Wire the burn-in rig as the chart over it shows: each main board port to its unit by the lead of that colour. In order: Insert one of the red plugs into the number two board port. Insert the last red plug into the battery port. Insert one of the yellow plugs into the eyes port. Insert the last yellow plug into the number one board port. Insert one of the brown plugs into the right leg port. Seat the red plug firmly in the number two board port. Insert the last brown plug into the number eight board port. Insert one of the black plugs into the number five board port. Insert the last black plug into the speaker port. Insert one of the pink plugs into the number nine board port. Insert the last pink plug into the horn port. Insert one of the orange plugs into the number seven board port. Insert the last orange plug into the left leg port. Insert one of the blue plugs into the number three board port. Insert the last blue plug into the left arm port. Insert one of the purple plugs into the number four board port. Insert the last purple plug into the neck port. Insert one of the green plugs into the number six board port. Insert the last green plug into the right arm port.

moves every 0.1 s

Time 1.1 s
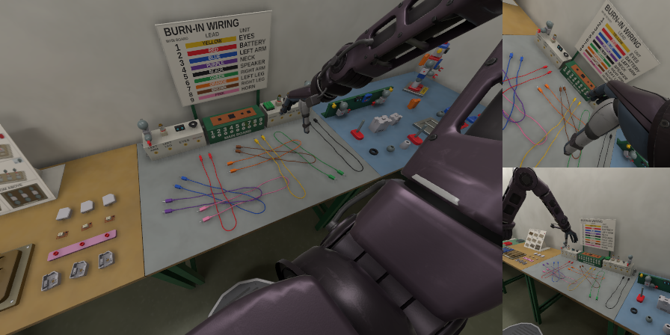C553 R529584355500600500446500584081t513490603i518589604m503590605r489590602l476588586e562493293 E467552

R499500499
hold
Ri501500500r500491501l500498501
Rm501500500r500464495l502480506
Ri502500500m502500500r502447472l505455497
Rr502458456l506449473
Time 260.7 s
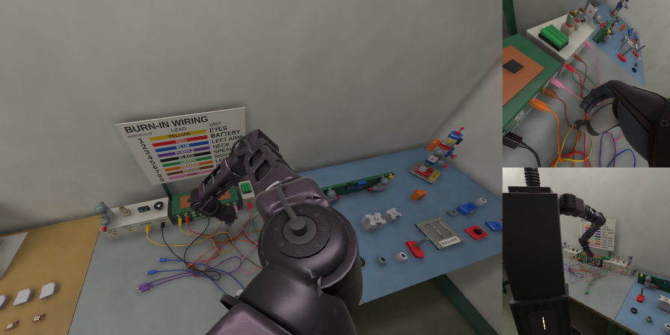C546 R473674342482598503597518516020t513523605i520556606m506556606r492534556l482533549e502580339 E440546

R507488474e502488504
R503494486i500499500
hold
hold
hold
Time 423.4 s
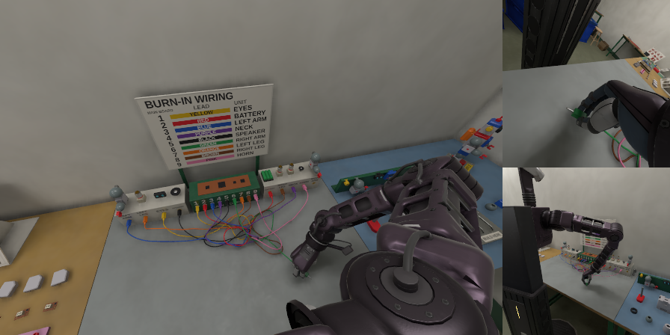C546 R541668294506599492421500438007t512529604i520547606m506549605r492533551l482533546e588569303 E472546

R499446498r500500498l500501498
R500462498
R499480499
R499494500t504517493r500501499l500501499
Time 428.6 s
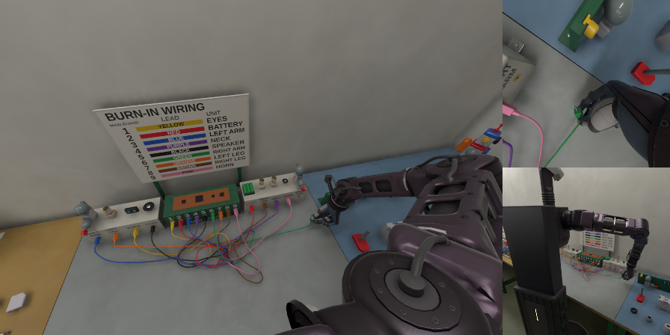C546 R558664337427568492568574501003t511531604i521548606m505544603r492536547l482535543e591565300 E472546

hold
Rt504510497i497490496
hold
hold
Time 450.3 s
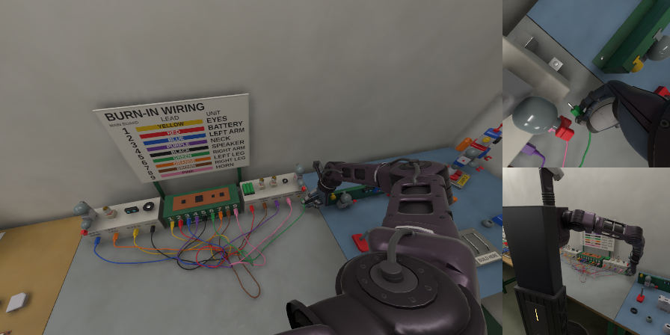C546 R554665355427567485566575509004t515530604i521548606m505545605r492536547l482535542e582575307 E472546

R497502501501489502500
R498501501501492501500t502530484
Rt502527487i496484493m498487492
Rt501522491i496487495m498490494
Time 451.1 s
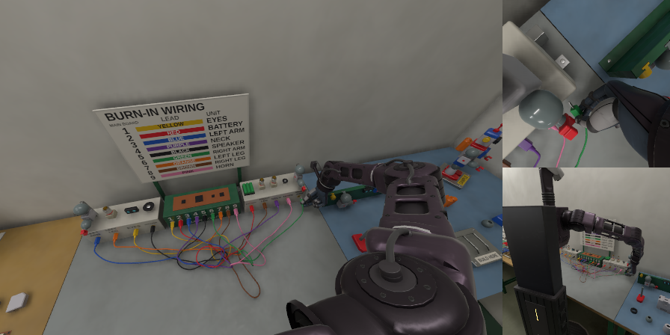C546 R554666355428566477563575517004t516530604i520548606m507545605r492536547l482535542e580577308 E472546

R502499493502501497500
R505500484504502493500
R507501479506503488500
R508501480508503484500t504523491m497488494
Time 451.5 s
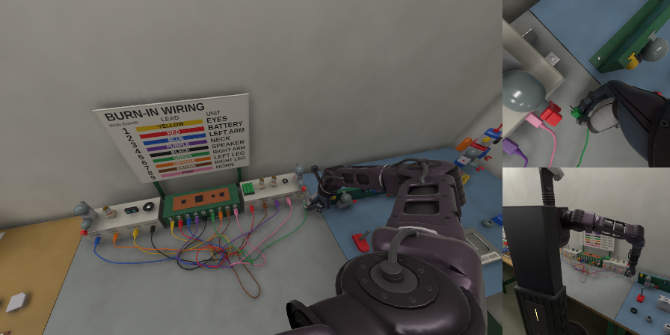C546 R556666350435574483572567520004t512530604i522547605m508546606r492536547l482535542e584573305 E472546

R508502485509502481500
R507502490509502480500
R505503493509502479500t506523490m496488493
R504504494510502479500e493502507
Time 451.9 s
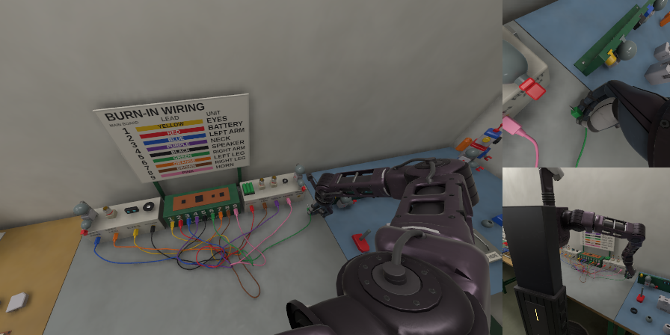C546 R560668346458590494587542524004t513530604i522547606m506546606r492536547l482535542e586571304 E472546

R501505495510501479500t507525488i495485494m497486492e490507508
R499505496509500479500t507523490i495485494m499490494e486511510
R496509494508500478500t507521490i494481492m500498499
R491513493508500479500t507523488i494477489m500497498
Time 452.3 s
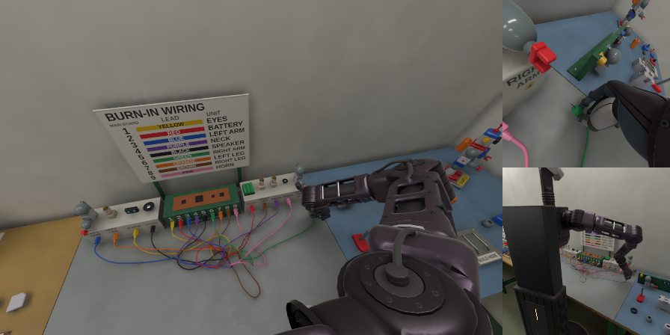C546 R560671345485599505595513527000t514534603i521551607m504536600r492536547l482535542e581575307 E472546

R489516494506500484500t507525486i494475488m500496497
R491515496504500491500t508525486
R494510497501500496500
hold
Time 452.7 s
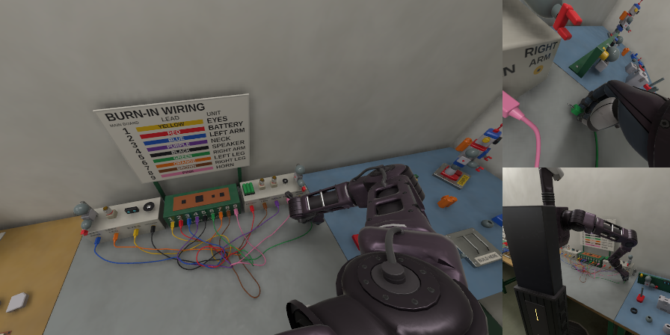C546 R558676344497599510596500528000t515535603i522551607m505535599r492536547l482535542e574582311 E472546

R499502498
R499502499500500500500
hold
Rt507524487i493474487m499498499
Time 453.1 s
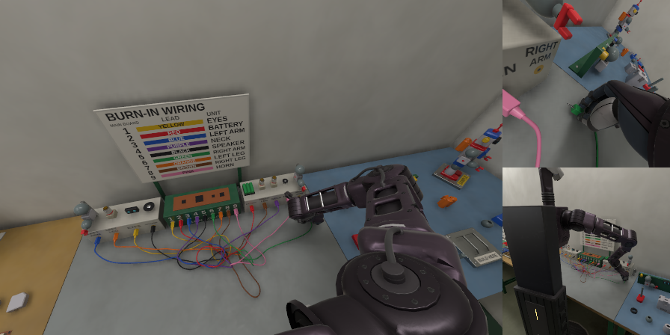C546 R558676344497599511596500528000t515535603i522551607m505535599r492536547l482535542e574582311 E472546

Rt505516493i495482493
R500504498t501504499i499496499m500499500
R500505498499501501500t500499500i500501500m500502500
Rt500497500i501503500m501504500
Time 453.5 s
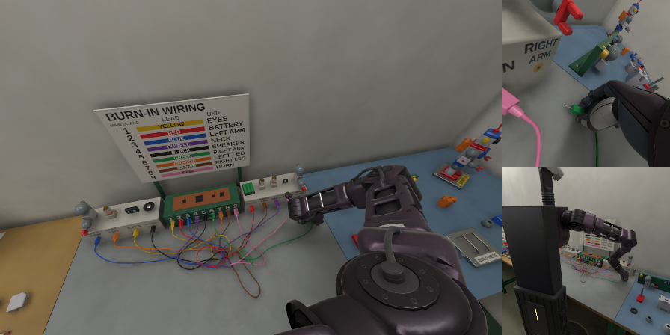C546 R558677344497599510596500527000t515532604i522552607m505536599r492536547l482535542e574583311 E472546

Rt499494499i500506499m502510501r500500501l500500501
R500502500499500500500t499488500i500509499m503515504r500498503l500499503
R500502499t498489501i499508499m501516505r500498505l501497503
Rt499495501i498506499m500518506r500500504l500499503
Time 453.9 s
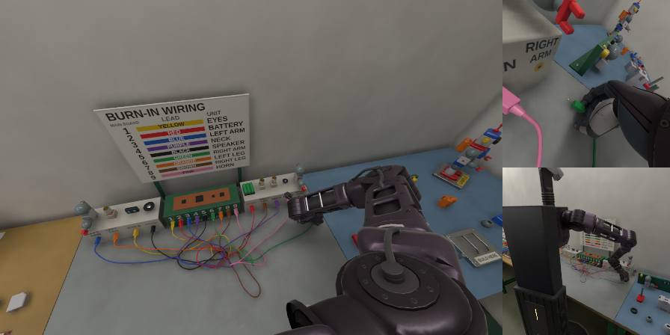C546 R557677344497599510596500527020t513521604i521561605m506547601r492534551l482533545e573583311 E472546

Ri497502499m500518506r500500502
Ri498498499m499518505r500500502l500500502
Rt499500500i498495499m498517505
Ri499492499m498517505r500500502
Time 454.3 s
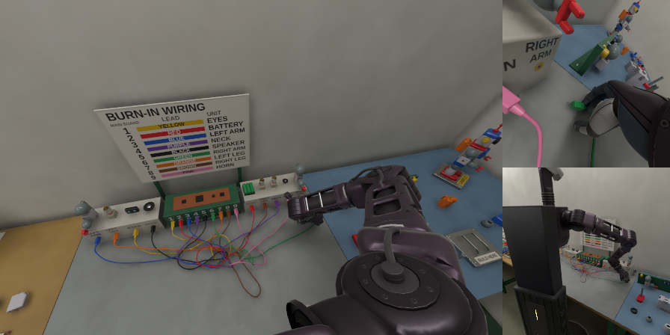C546 R557677344497599510596500527026t513521604i519563605m505556604r492534553l482533548e573583311 E472546

Ri499492499r500500502l500500501
Ri500492499m499513504l500500501
Ri500491499l501500501
R501501499t500498500i500493500m500516504r500499501l501500501
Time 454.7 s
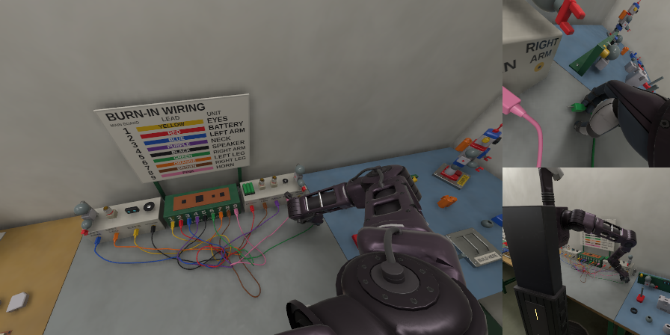C546 R558677344497599510596500527025t513521604i519561605m504556604r492534555l482533549e573583311 E472546

R501497499m500517504l500500501
R501492499i500493499m500518504l500500501
R501483498500498500500
R500476496500496500500i501494499m500509501
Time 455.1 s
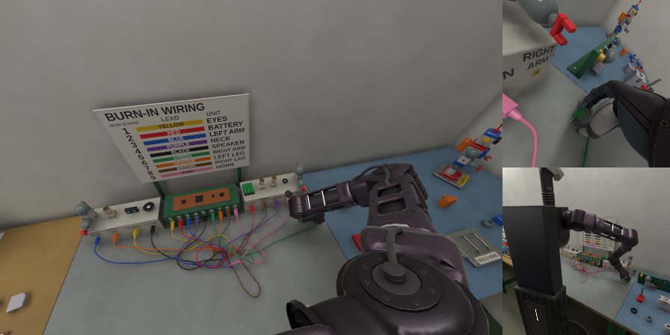C546 R558674343497599510596500527032t513519604i519557605m504569608r492533556l482533550e575581310 E472546

R501472494500495500500i501497500m501501500
R501473493500494501500i501503500m501489498
R501476492500493500500i500505500m501488497
R500482493500493500500m500491498
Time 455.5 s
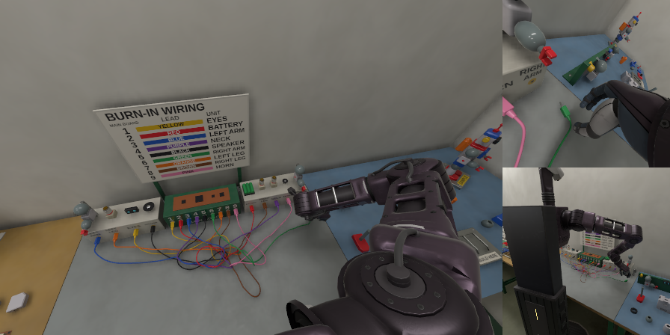C546 R558663340496599509593500536029t513519604i520558605m506562606r492533556l482533550e582574308 E472546

R500490495
Ri500501501
hold
hold
Ri500499500m500499500
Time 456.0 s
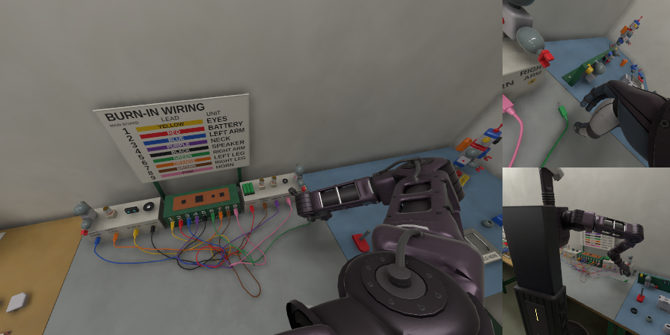C546 R558661340496599509592500538028t513519604i520560606m505560605r492533556l482533550e583573306 E472546

R499501501500505500500t500503499i500497499m500498499r500500499
R500503504500511500500t501508499i499495499m500495499r500500498l500500499e491502508
R500507506500517500500t500500501i500499500m500499500r500501500l500500501e485502513
R500509508500520500500t500498501i500502501r500500501e480502516
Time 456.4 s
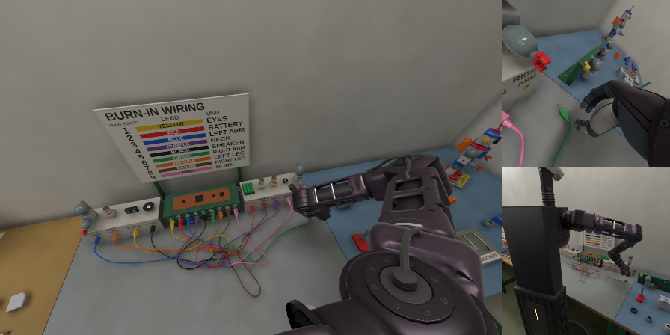C546 R559663341497599510597501523022t513522604i520557605m505557605r492534555l482533550e580573309 E472546

R500513509500522500500r500500501l500500501e477503517
R500516509500522499500i500501500m500501500e474505517
R501523509500521499500e471511516
R501527508500518500500e473516511
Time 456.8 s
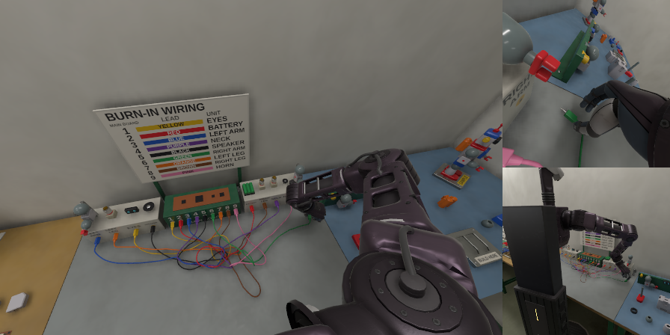C546 R559671345500599510600500494025t513520605i520558605m505558605r492534556l482533551e571575316 E472546

R500524506500512500500
R500516502500506500500
R500508500
hold
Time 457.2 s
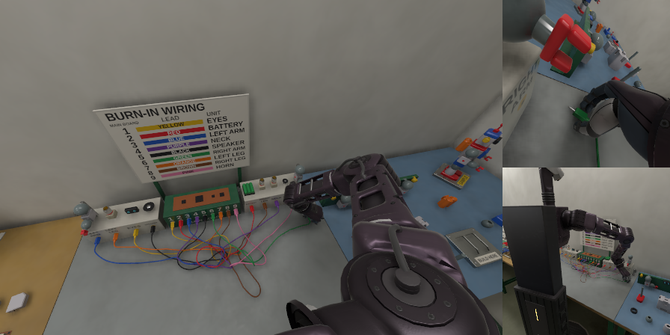C546 R560677346501599510599500486025t513520605i520558605m505558605r492534556l482533551e565580317 E472546

hold
R499500498
Rm500501501
R499500498
hold
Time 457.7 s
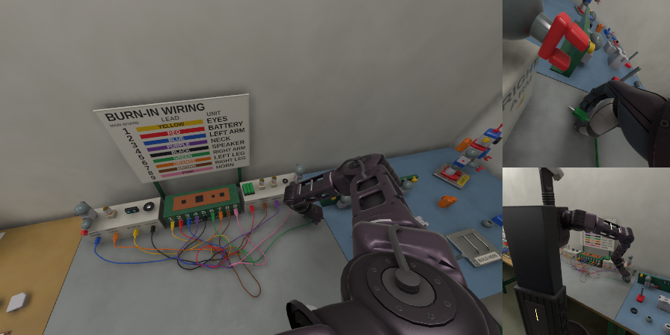C546 R560677346501599510599500486025t513520605i520558605m505558605r492534556l482533551e565580317 E472546

hold
Rt500505500i500495500m500496500
hold
Rt500505500i500494500m500495500
Rt500505500i500494500m500496500
